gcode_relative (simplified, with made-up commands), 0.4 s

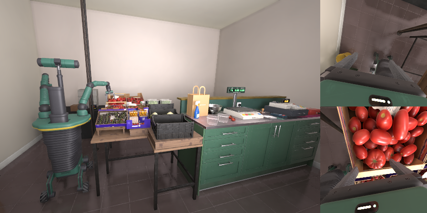R 428 -553 179, 6 -16 -98, 7 -98 17, 110. L 525 310 279, 0 0 -100, 0 -100 0, 110. Base. Camera -1881 -545 520, 92 -35 -20, -35 -94 2

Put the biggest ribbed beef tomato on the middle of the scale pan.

T1 G91 G1 X3.2 Y-14.1 Z-46.0
